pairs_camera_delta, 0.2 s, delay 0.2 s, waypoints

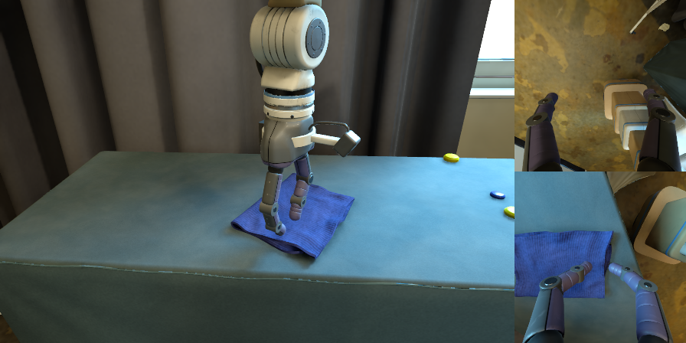R 42 64 498, 3 90 43, -56 37 -74, 25, tips 0 -21 146, 0 21 146. L -842 22 227, 3 90 43, 78 -29 56, 126, tips 0 75 146, 0 -74 147. Camera 320, -3 -90 -44

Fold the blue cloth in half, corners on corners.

R: position x=+1 y=+20 z=+10 rotation rx=+0.0 ry=+0.2 rz=+0.1 grip=+1 thumb thumb_x=+0 thumb_y=+0 thumb_z=+0 index index_x=+0 index_y=+0 index_z=+1 | L: position x=+0 y=+0 z=+0 rotation rx=+0.1 ry=+0.0 rz=+0.0
